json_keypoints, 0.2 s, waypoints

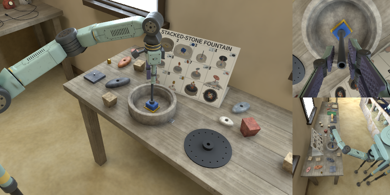R 747 -349 194, 0 0 -100, 63 78 0, 24. Base. Camera 123 -852 785, 57 49 -66, 65 -76 0
{"arm": {"points": [747.1, -348.8, 314.5, 733.5, -366.0, 194.5, 761.0, -331.8, 194.5]}, "base": [0.0, 0.0, 0.000]}

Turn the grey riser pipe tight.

{"arm": {"points": [747.5, -348.9, 315.5, 740.6, -369.8, 195.5, 754.9, -328.2, 195.5]}, "base": [-0.1, 0.1, 0.000]}
